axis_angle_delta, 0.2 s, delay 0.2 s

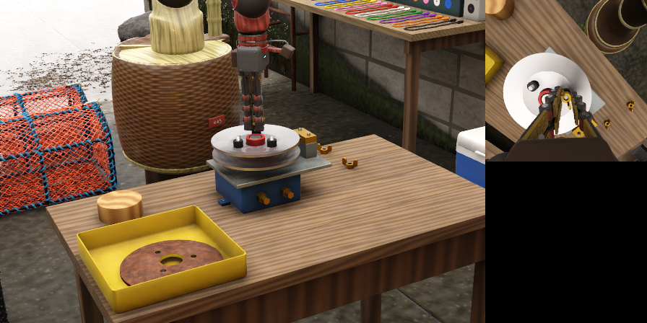R 613 -205 171, 0 0 -100, -54 84 0, 18. Base. Camera 1846 -1271 727, -71 59 -37, 65 76 -4

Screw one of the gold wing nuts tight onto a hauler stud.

position: 0.0 0.0 0.0; rotation: 0.01 0.00 -1.00 41.6; gripper: 5.1
base: 0.0 0.0 0.0
